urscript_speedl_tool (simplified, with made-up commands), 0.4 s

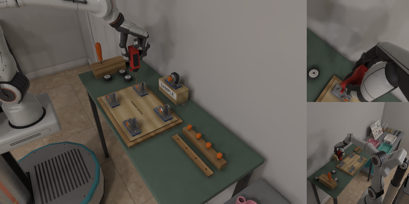R -104 463 935, -1 100 -3, 82 2 58, 35, tips 31 37 177, 33 95 178, 8 91 178, -15 61 80, -31 59 72. Base. Camera 665, -2 62 78, 100 3 0

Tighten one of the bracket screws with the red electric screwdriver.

speedl(in_tool([0.002, -0.002, -0.010, -0.01, 0.01, -0.36]), a=5)
rq_move(219)
set_thumb([-0.013, -0.001, 0.002])
set_index([0.000, -0.003, 0.000])
set_middle([-0.001, 0.006, 0.002])
set_ring([0.000, 0.000, 0.000])
set_little([0.000, 0.000, 0.000])
set_base([0.000, 0.000, 0.000])
